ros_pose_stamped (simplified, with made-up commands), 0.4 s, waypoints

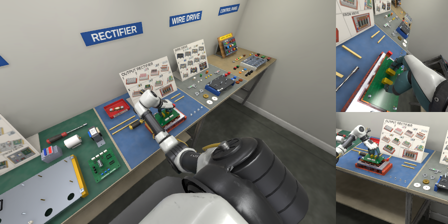R 471 -382 103, -2 -2 -100, 1 -100 2, 46, tips 15 15 125, 24 76 125, 6 76 126, -10 43 56, -22 42 51. Base. Head -40 48. Camera 53 -54 699, 51 -43 -74, -64 -77 0
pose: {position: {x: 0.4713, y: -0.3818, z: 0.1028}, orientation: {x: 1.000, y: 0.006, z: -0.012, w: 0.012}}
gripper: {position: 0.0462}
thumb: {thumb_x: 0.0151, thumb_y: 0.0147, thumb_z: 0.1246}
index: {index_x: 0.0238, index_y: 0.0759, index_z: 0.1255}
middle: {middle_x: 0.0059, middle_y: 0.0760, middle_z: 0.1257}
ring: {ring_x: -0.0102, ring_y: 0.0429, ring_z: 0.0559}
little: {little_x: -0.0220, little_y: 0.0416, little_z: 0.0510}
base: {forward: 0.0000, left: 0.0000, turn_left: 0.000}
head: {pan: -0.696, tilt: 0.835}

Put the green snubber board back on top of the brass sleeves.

pose: {position: {x: 0.4715, y: -0.3822, z: 0.1020}, orientation: {x: 1.000, y: 0.006, z: -0.012, w: 0.012}}
gripper: {position: 0.0555}
thumb: {thumb_x: 0.0151, thumb_y: 0.0102, thumb_z: 0.1247}
index: {index_x: 0.0238, index_y: 0.0811, index_z: 0.1255}
middle: {middle_x: 0.0059, middle_y: 0.0812, middle_z: 0.1257}
ring: {ring_x: -0.0104, ring_y: 0.0424, ring_z: 0.0558}
little: {little_x: -0.0214, little_y: 0.0412, little_z: 0.0514}
